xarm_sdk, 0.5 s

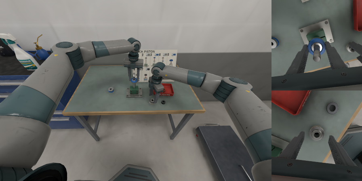R 640 -51 839, 0 0 -100, -89 -46 0, 70. L 723 111 938, 0 0 -100, -1 -100 0, 49. Base. Head 8 45. Camera 138 12 1417, 69 10 -71, 14 -99 0
right.set_servo_cartesian([640.1, -51.2, 838.5, 179.9, 0.3, -62.5])
right.set_gripper_position(466)
left.set_servo_cartesian([723.3, 111.1, 938.3, -180.0, 0.1, -0.3])
left.set_gripper_position(326)
base.move(0.0, 0.0, 0.0)
head.move(8.2, 45.2)

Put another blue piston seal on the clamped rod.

right.set_servo_cartesian([640.0, -51.2, 838.4, 179.9, 0.3, -62.5])
left.set_servo_cartesian([723.4, 111.1, 937.2, -180.0, 0.1, -0.3])
left.set_gripper_position(479)
head.move(8.2, 45.1)
